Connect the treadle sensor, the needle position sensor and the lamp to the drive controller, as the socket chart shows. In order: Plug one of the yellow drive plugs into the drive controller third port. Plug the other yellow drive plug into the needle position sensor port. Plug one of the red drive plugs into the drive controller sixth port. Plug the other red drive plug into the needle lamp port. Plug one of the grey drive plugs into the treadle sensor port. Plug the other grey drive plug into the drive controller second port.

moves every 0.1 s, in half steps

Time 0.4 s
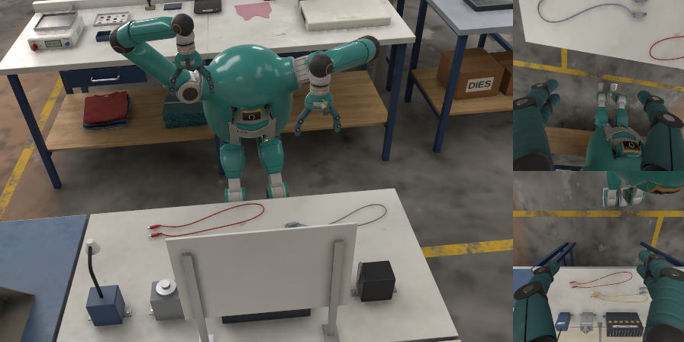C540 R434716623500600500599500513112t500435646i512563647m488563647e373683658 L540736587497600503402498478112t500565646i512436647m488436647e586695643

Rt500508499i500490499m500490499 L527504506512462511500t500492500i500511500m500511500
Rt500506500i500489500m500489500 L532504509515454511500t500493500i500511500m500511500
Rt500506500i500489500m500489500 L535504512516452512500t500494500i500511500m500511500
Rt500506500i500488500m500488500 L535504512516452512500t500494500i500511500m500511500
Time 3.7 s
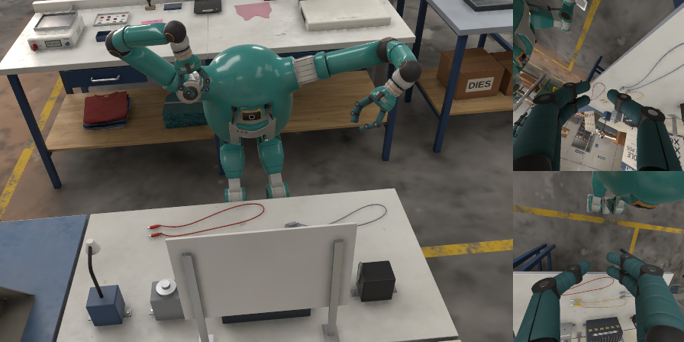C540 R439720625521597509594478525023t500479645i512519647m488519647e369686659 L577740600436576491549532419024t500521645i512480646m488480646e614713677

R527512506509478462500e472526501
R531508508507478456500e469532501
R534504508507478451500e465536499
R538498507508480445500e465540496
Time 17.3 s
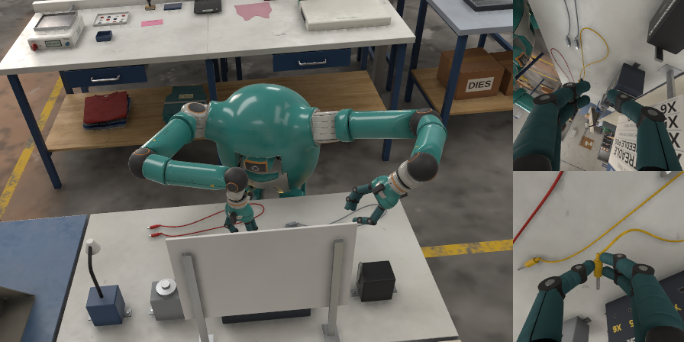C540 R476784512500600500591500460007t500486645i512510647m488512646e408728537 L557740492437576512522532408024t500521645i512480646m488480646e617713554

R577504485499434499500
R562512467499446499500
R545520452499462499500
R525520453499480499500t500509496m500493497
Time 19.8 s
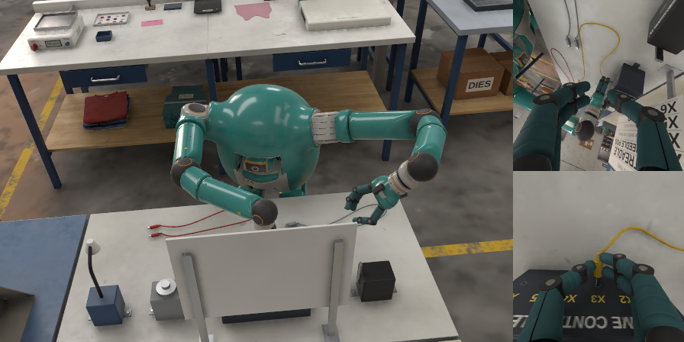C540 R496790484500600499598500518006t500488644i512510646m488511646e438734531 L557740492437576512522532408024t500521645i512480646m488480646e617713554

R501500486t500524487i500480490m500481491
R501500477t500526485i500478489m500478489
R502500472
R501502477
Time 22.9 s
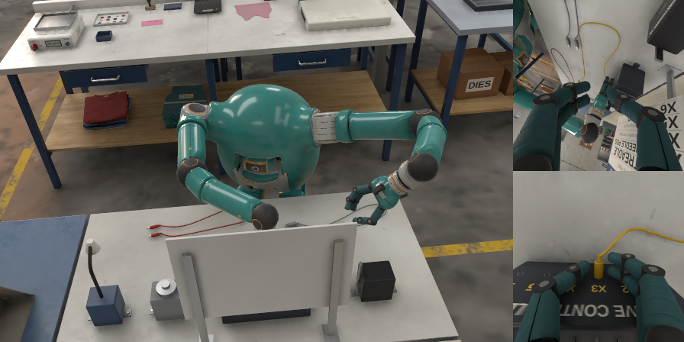C540 R497790480500600499598500518025t500479645i512521646m488521647e442734532 L557740492437576512522532408024t500521645i512480646m488480646e617713554

R499464523
R496454546
R490456570501504501500e440472505
R468464579501520501500e427472506
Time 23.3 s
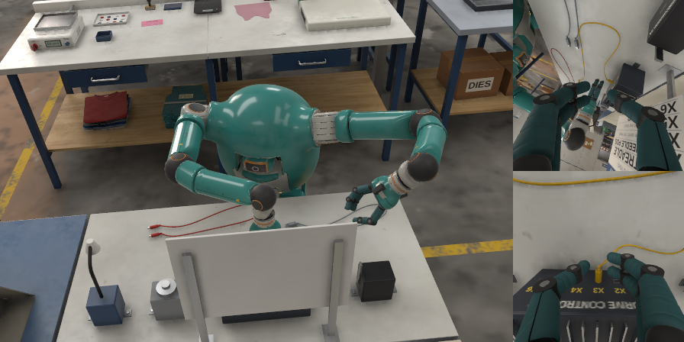C540 R495780492500600499599500515024t500479646i512520646m488520647e434729532 L557740492436576512521532408024t500521645i512480646m488480646e617713554

R446474577503540500500e409480511
R428486561501558499500e408490514
R419496545503568500500e411494520
R416500537503572500500e415494525
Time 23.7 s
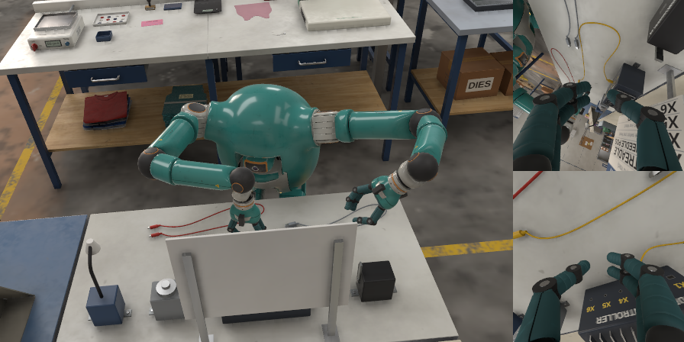C540 R479778504500600499596500471024t500479646i512520646m488520647e414726535 L557740492436576512521532408024t500521645i512480646m488480646e617713554

R416500535503572500500e415494530
R416502535503570500500e417496536
R417500533503570500500e420494542
R416500535503572500500e424492546
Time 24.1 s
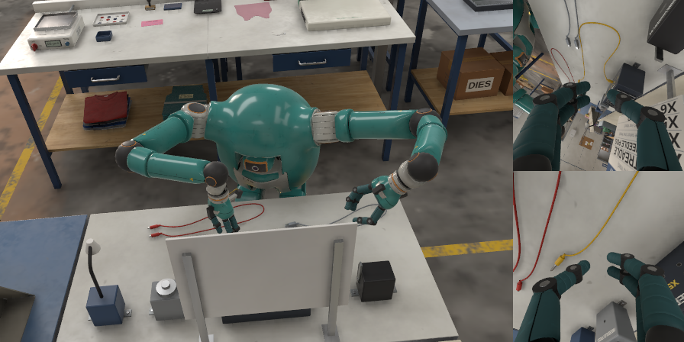C540 R461778512500600500567500426024t500479646i512520646m488520647e395725543 L557740492436576512521532408024t500521645i512480646m488480646e617713554

R416500535501572499500e426492552
R417504533501570499500e426496558
R420512533503568500500e436498557
R435532526503556500500
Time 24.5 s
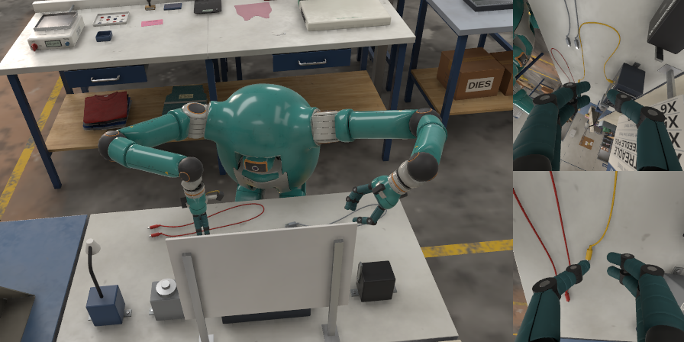C540 R443780519500600500521500402024t500479646i512520646m488520647e379723555 L557740492436576512521532408024t500521645i512480646m488480646e617713554

R454552517501540501500
R475548508500520500500
R493538504500506500500
R500522500
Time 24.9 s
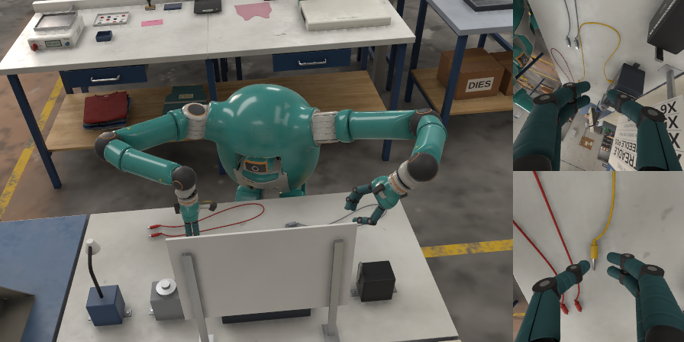C540 R438789521500600500508500400024t500479646i512520646m488520647e374728560 L557740492437576512522532408024t500521645i512480646m488480646e617713554

hold
hold
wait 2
R505510503
R508520506500502500500
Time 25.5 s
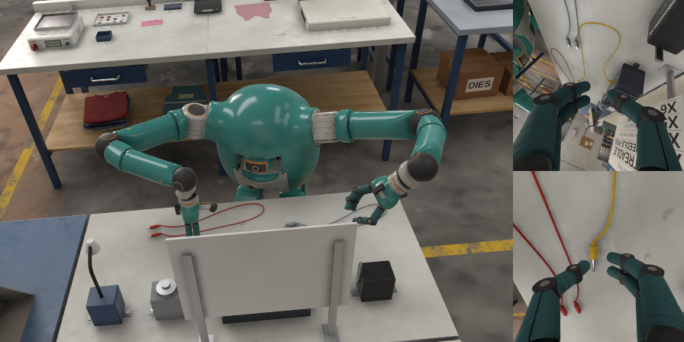C540 R439790521500600500508500400024t500479646i512520646m488520647e374728559 L557740492437576512522532408024t500521645i512480646m488480646e617713554

R509528508
R509532508500502500500
R508532506
R504526502
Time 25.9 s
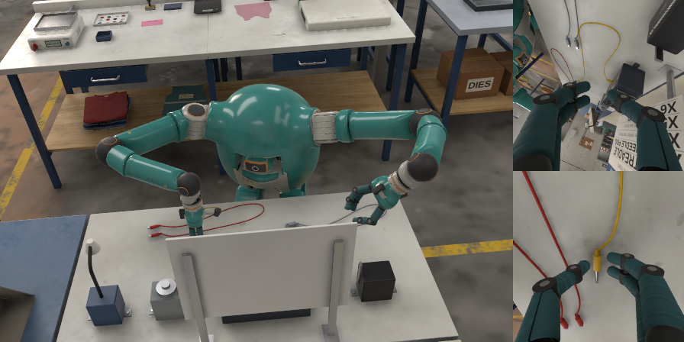C540 R441797522500600500507500400024t500479646i512520646m488520647e375732558 L557740492437576512522532408024t500521645i512480646m488480646e617713554

R501518501
R500512500
hold
hold
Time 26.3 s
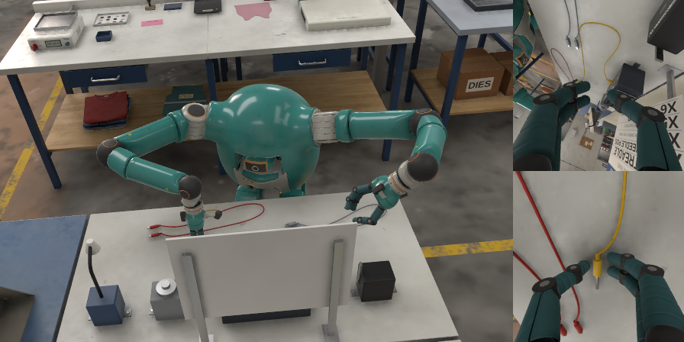C540 R441799522500600500507500400024t500479645i512520646m488520646e375733558 L557740492437576512522532408024t500521645i512480646m488480646e617713554

hold
Rt500505500i500495500m500495500
hold
Rt500505500i500495500m500495500
Rt500505500i500495500m500495500
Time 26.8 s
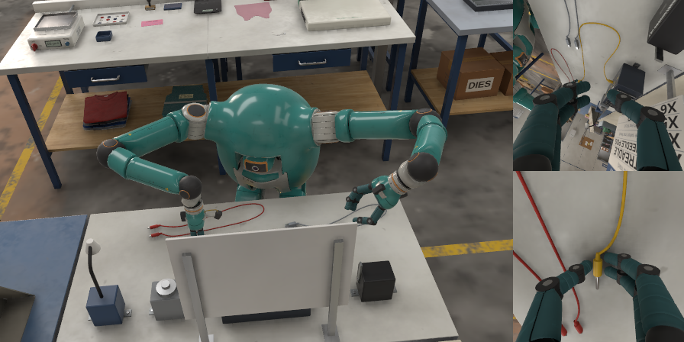C540 R441799523500600500507500400015t500483646i512515647m488515646e375733558 L557740492437576512522532408024t500521645i512480646m488480646e617713554

Rt500505500i500495500m500495500
Rt500505500i500495500m500495500
Rt500501500i500495500m500495500
Rt500503499i500498499m500498499
Rt500509497i500494498m500494498
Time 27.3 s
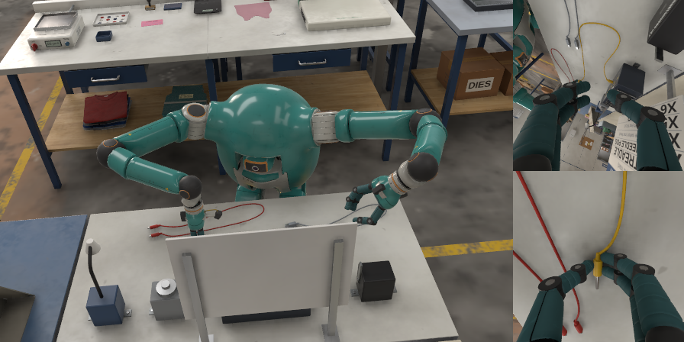C540 R441799522500600500507500400010t500485646i512511647m488512647e375733558 L557740492437576512522532408024t500521645i512480646m488480646e617713554

Rt500514494i500491496m500491496
Rt500515494i500490496m500489496
hold
Rm500490496
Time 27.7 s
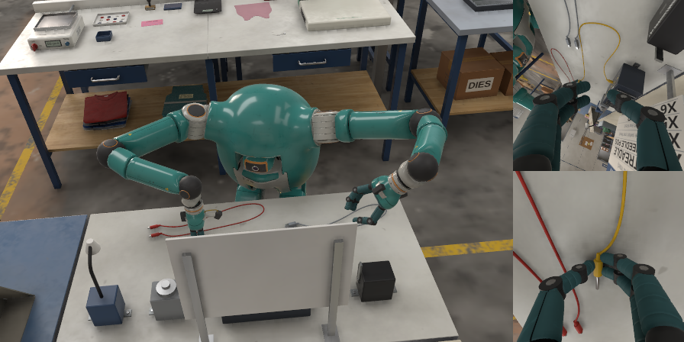C540 R441799523500600500507500400007t500487645i512511647m488511647e375733558 L557740492437576512522532408024t500521645i512480646m488480646e617713554

hold
hold
R500484500
R499464499500498500500
R492444494499482501500t500511496i500492497m500491497e500468506
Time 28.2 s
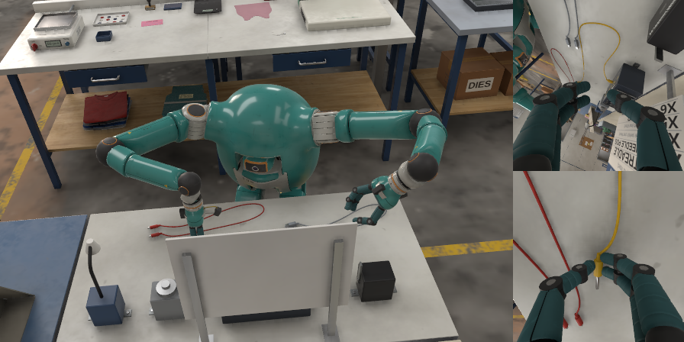C540 R441794522500600500509500400007t500487645i512511647m488511647e375731558 L557740492437576512522532408024t500521645i512480646m488480646e617713554

R484436488500464500500t500509496i500493497m500493497e496464511 Le499496501
R478452482500448500500
R473474479500436500500
R470490476499432501500t500510496m500492497
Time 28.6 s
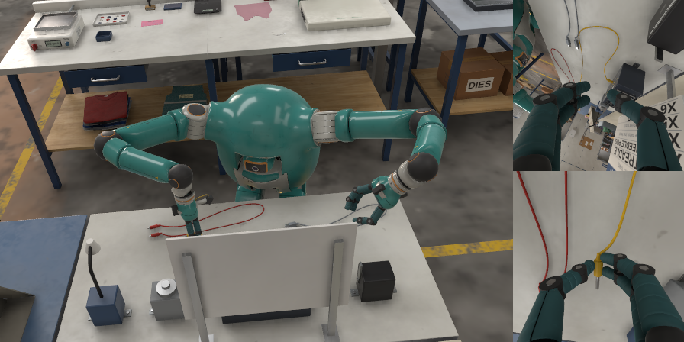C540 R436785518500600500548500413007t500487645i512511647m488512647e374727560 L557740492437576512522532408024t500521645i512480646m488480646e617713555

R472498477499432501500t500512495i500491496m500491496
R473500476500432500500t500513494m500490496
R473500476500434500500i500490496e496502504
R472500477499432501500e497500505 Le501504499
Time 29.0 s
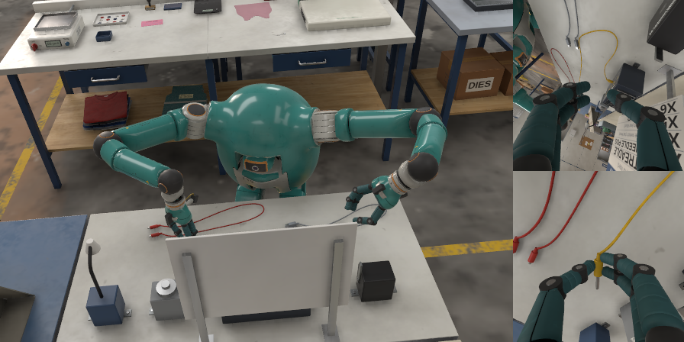C540 R430785513500600500585500447007t500487645i512511646m488511647e373728561 L557740492436576512521532408024t500521645i512480646m488480646e617712555

R472500474499432501500e496504504
R472504469499432501500e500508497
R475504460499434501500e506506492
R480514451499444501500
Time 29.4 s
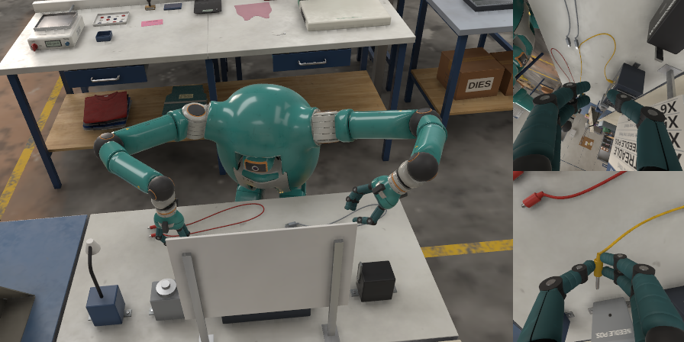C540 R424786505500600500600500494007t500487645i512511646m488511647e373729561 L557740492437576512522532408024t500521645i512480646m488480646e617713554

R486520443500458500500
R495518449500476500500t500511496i500492497m500491497
R501514465t500509496i500493497m500493497
R500508482
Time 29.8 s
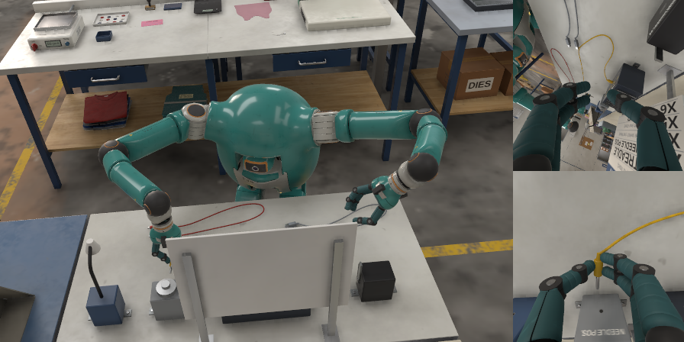C540 R423790496500600500600500509007t500487645i512511646m488512647e377733556 L557740492437576512522532408024t500521645i512480646m488480646e617713554

hold
hold
R501500499
hold
hold
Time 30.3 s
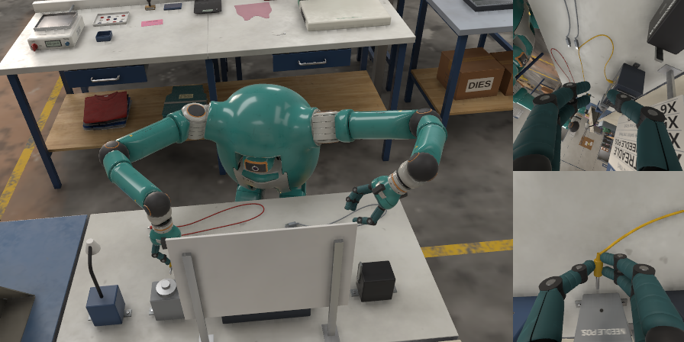C540 R423790495500600500600500509007t500487645i512511646m488512646e378733555 L557740492437576512522532408024t500521645i512480646m488480646e617713554

hold
R501500486500494500500t500515494i500489496m500488496
R503502470500488500500t500520490i500485493m500484493
R505502458500486500500t500521490i500484493
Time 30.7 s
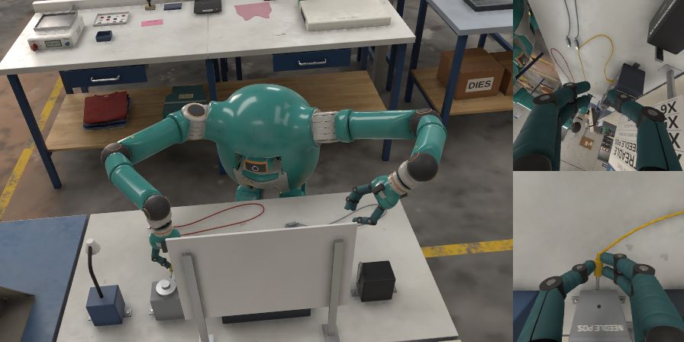C540 R423790491500600500599500515006t500488645i512510646m488511647e380733553 L557740492437576512522532408024t500521645i512480646m488480646e617713554

R504502451497486500500m500484493
R504500456
R503500468
R503500476500500500500
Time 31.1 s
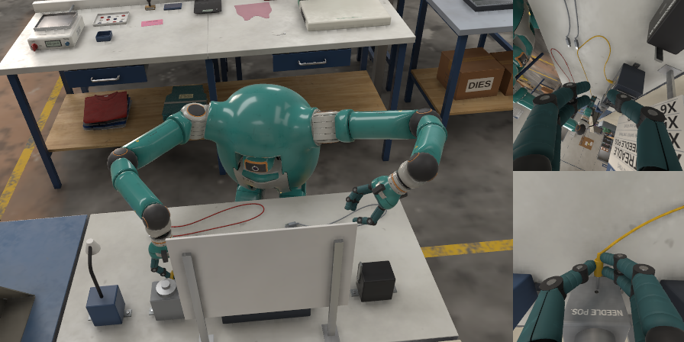C540 R424790482500600499598500519006t500488645i512510646m488511647e386735548 L557740492437576512522532408024t500521645i512480646m488480646e617713554

R501500480
R500500482
R501500483
R502500490
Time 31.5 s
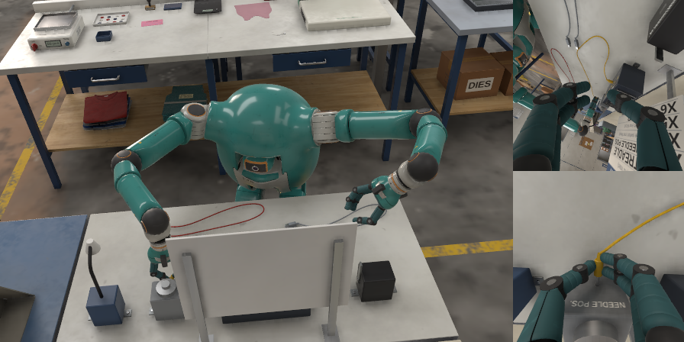C540 R424790479500600500598500519006t500488645i512511646m488511647e389735545 L557740492437576512522532408024t500521645i512480646m488480646e617713554

hold
Rt500522488i500482491m500481491
Rt500525486i500480490m500479490
Rt500527484i500478489m500477489
R502500496
R501500486
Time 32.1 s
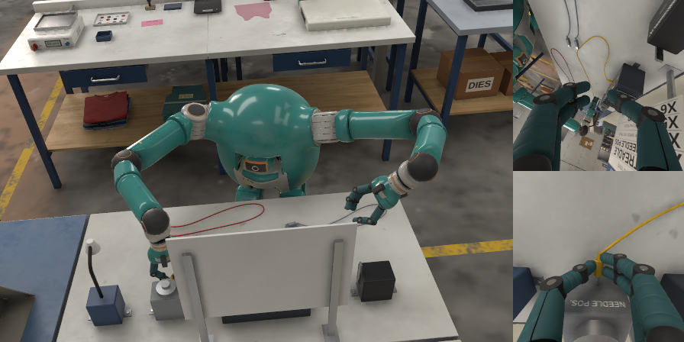C540 R424790478500600499598500519005t500489645i512510646m488511647e389735545 L557740492437576512522532408024t500521645i512480646m488480646e617713554

R501500477
R502500475
R503502479
R501502477
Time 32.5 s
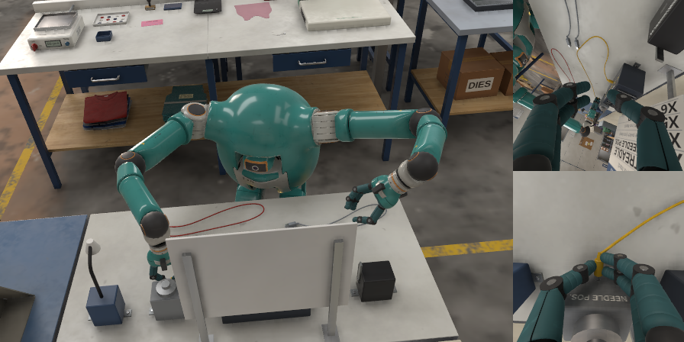C540 R424790476500600500598500519005t500489645i512511646m488511647e393735543 L557740492437576512522532408024t500521645i512480646m488480646e617713554

R503502476
hold
R501502489
R501502489
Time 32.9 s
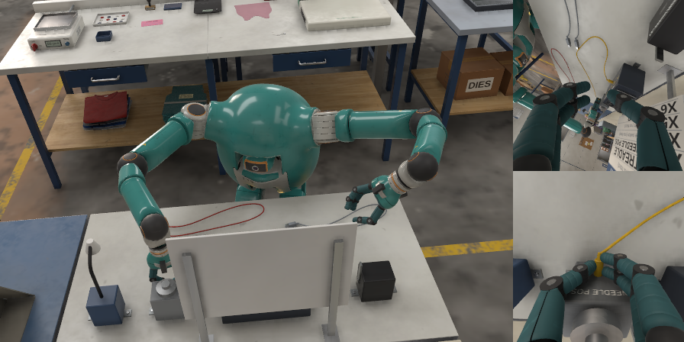C540 R425790474500600500598500519005t500489645i512510646m488511647e395735542 L557740492437576512522532408024t500521645i512480646m488480646e617713554

R502502487
R502502485
hold
hold
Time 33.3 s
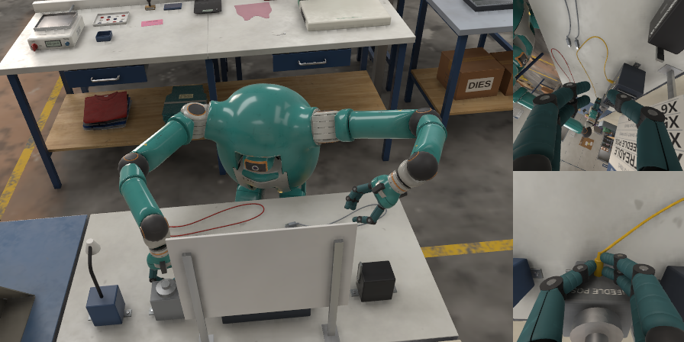C540 R425790473500600501598500520005t500489645i512511646m488511647e395736541 L557740493437576512522532408024t500521645i512480646m488480646e617713554

hold
R501502492
R500502497
R501502501
R500502503
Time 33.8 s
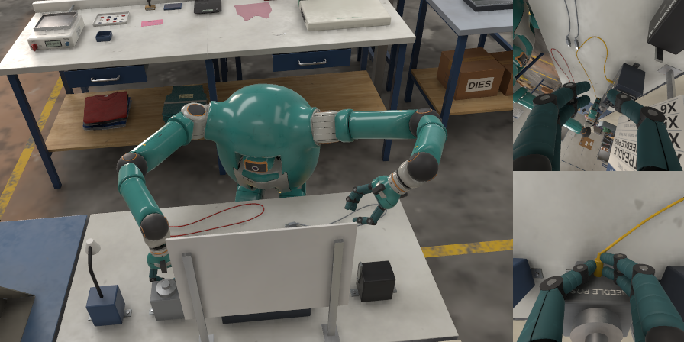C540 R425790474500600499598500519005t500489645i512510646m488511647e394735542 L557740492437576512522532408024t500521645i512480646m488480646e617713554

hold
R501502501
Rt500524486i500480490m500480490
Rt500527485i500478489m500478489
Rt500526485
Rt500519490i500485493m500485493
Rt500503498i500499498m500498498
R500502503t500492501i500508500m500508500
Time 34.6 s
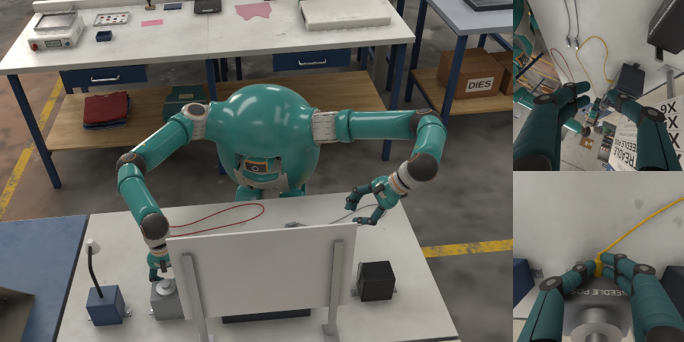C540 R425790474500600499598500519006t500488645i512511646m488512647e394735542 L557740492437576512522532408024t500521645i512480646m488480646e617713554

Rt500490501i500510500m500509500
Rt500490501i500510501m500509500
Rt500495500i500509501m500504500
Rt500499500i500503501
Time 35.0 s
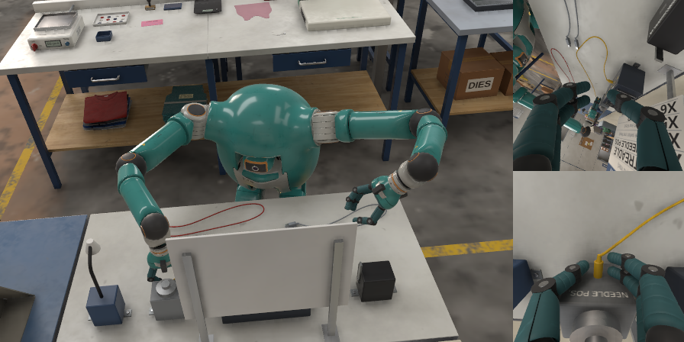C540 R425790474500600499598500519026t500478645i512522646m488521646e393736543 L557740492437576512522532408024t500521645i512480646m488480646e617713554

R500498500t500501500i500500501
R500486506i500498500
R499470517
R496460535
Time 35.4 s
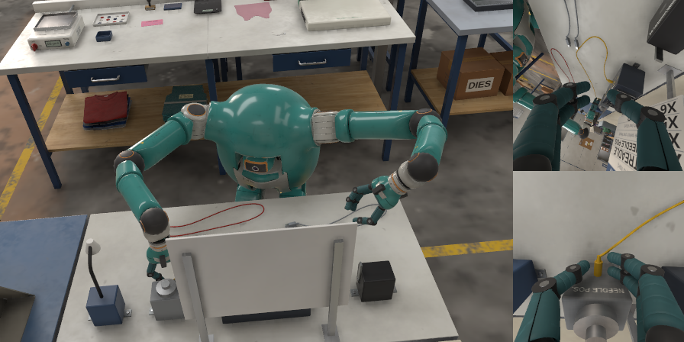C540 R424786477500600499598500519025t500479645i512520647m488521646e392734544 L557740492436576512522532408024t500521645i512480646m488480646e617713554

R497460551
R495466558m500499500
R495472558
R497482545
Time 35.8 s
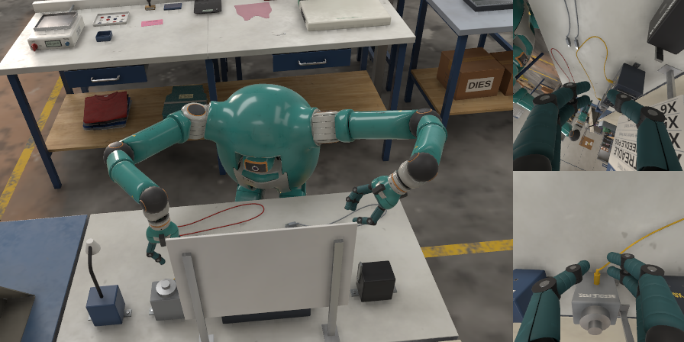C540 R423779489500600498598500519024t500479645i512520647m488520646e383731551 L557740492436576512521532408024t500521645i512480646m488480646e617713554

R498488531
R498494515
hold
hold
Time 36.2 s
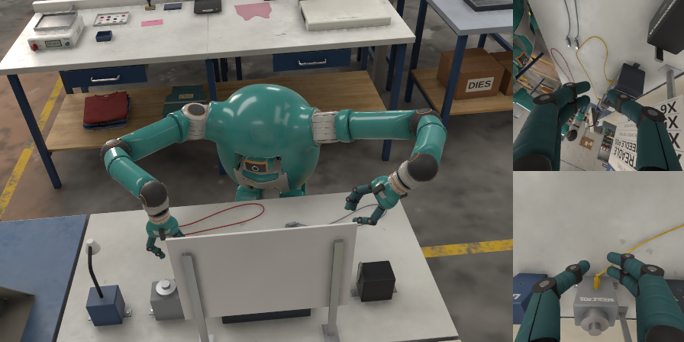C540 R423778492500600499598500519024t500479645i512520647m488520646e380730553 L557740492437576512522532408024t500521645i512480646m488480646e617713554

hold
Rt500498501i500502501m500503501
Rt500485504i500515504m500516504
Rt500467505i500534504m500530504
Rt500452500i500542501m500545501
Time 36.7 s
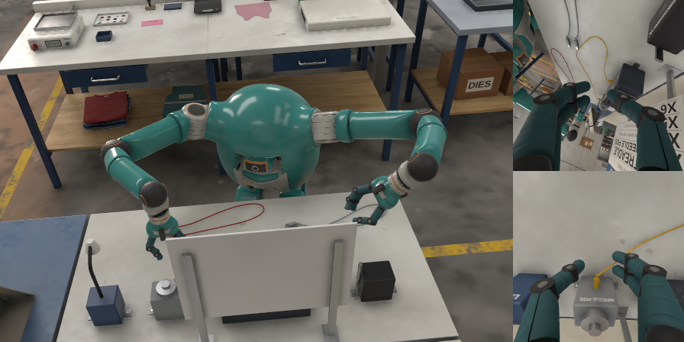C540 R423778492500600499598500519053t500465650i512534651m488534650e380730553 L557740492437576512522532408024t500521645i512480646m488480646e617713554

Rt500460496i500539496m500536497
Ri500525495m500526495
hold
hold
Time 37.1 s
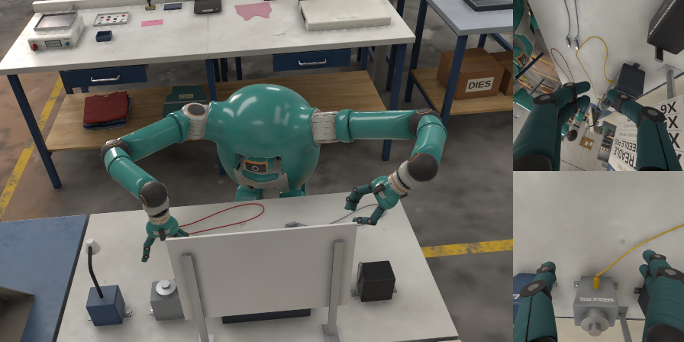C540 R423778492500600499598500519126t500426646i512573647m488571647e380730553 L557740492437576512522532408024t500521645i512480646m488480646e617713554

hold
R497500505500504500500t500508500i500492500m500492500
R495502512500510500500t500512500i500488500m500488500e490490509
R490502519500518500500i500489500m500488500e485490513
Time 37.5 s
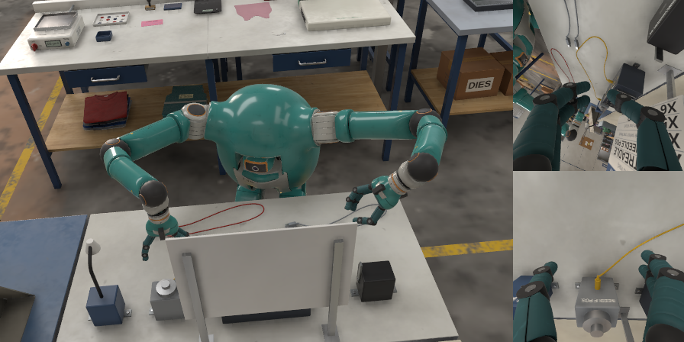C540 R423778493500600499599500516117t500432646i512566647m488566647e379729554 L557740492437576512522532408024t500521645i512480646m488480646e617713554

R486502523500524500500t500509499i500490499m500489499
R484502525500526500500t500506499i500490499m500489499
R486504526503528500500t500506500i500489500m500489500
R486504526501528499500t500506500i500488500m500487498
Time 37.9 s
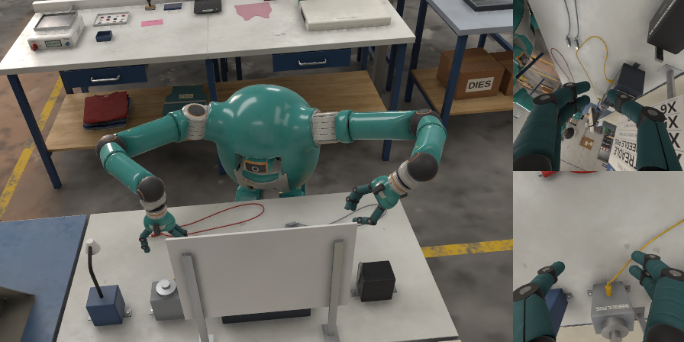C540 R419779498500600499600500496094t500442646i512553646m488552646e375729558 L557740492436576512522532408024t500521645i512480646m488480646e617714554

R486504529500528500500t500507500i500488496m500487494
R484504527500528500500t500508499i500488492m500487489
R484504527501526499500t500509500i500487486m500487487
R484504527503526500500t500509497i500488488m500489490
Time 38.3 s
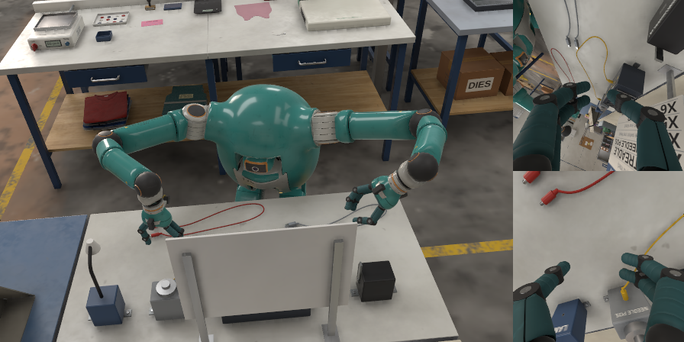C540 R416779504500600499597500476068t500451645i512537639m488535636e371729564 L557740492436576512522532408024t500521645i512480646m488480646e617714554

R484504527501528501500t500509494i500489492m500490495
R484504527500528500500t500509490i500490497m500491498
R484502527500528500500t500513487i500494499
R486502526500528500500t500511490i500494500m500494500
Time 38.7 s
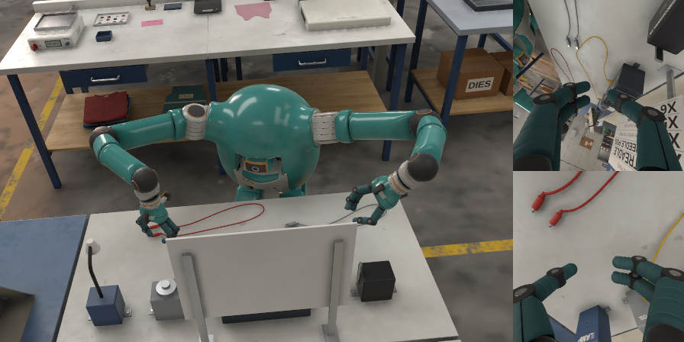C540 R413780510499600499590500456043t500464636i512525631m488524631e367728569 L557740492436576512522532408024t500521645i512480646m488480646e617714554

R486504526501526499500t500509494i500494500m500495500
R486504526501526499500t500506498
R484504527500528500500t500505500
R484504527500528500500t500508500e487488530
